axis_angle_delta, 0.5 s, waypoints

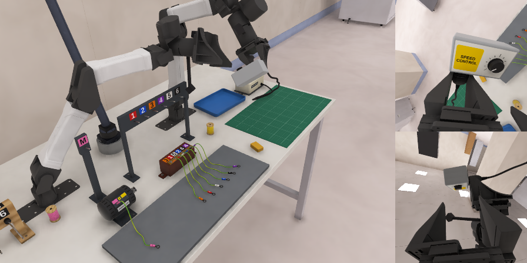R 374 211 1150, 97 22 8, -16 88 -45, 75. L 470 262 1134, 66 -16 -73, -72 -40 -57, 30. Camera 895 -519 1514, -55 62 -56, 77 63 -5

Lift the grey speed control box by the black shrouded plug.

right position: 5.5 -0.4 -2.2; rotation: 0.40 -0.61 0.68 7.3
left position: 0.2 0.3 0.0; rotation: 0.65 -0.12 0.75 1.0; gripper: 2.0
